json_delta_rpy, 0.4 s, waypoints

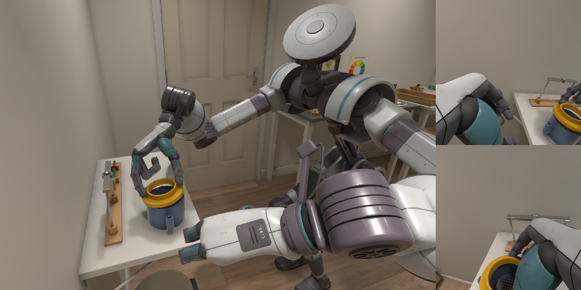R 808 219 985, -9 62 -78, 99 -1 -12, 49, tips 21 12 154, 22 105 155, 9 56 78. L 756 464 1014, 1 -70 -71, -100 -2 0, 36, tips 21 -30 154, 30 -86 155, 6 -86 155. Base. Camera 878 785 1352, -34 -84 -42, -93 38 1

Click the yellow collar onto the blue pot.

{"right": {"position": {"x": 2.6, "y": 0.0, "z": -9.8}, "rotation": {"roll": 0.0, "pitch": 1.7, "yaw": 0.0}, "grip": 0.28, "thumb": {"thumb_x": 2.0, "thumb_y": 34.8, "thumb_z": -5.3}, "index": {"index_x": 3.5, "index_y": -34.3, "index_z": -5.2}, "middle": {"middle_x": 0.0, "middle_y": 0.0, "middle_z": -0.1}}, "left": {"position": {"x": -0.3, "y": 0.2, "z": 0.0}, "thumb": {"thumb_x": -0.2, "thumb_y": -0.2, "thumb_z": -0.7}, "index": {"index_x": 0.0, "index_y": -0.2, "index_z": 0.0}, "middle": {"middle_x": -0.1, "middle_y": 0.2, "middle_z": -0.1}}}
